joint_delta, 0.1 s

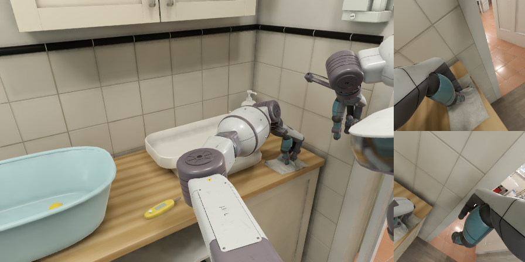R joints 22 122 20 128 90 -100 130, 544 -451 215, 0 0 -100, 8 -100 0, 24, tips 21 27 153, 22 89 155, 9 54 93. L joints 118 -12 -85 55 103 -60 -33, 719 -425 21, -3 0 -100, 8 100 -1, 0, tips 21 -48 154, 24 -70 156, 9 -55 93. Torso joints 323. Camera 82 358 625, 78 -44 -44, -50 -86 -3

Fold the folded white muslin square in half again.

R499500500499500501499499t500500500i500500500m500500500 L498498497496499499498500t500492499i500502499m500500500
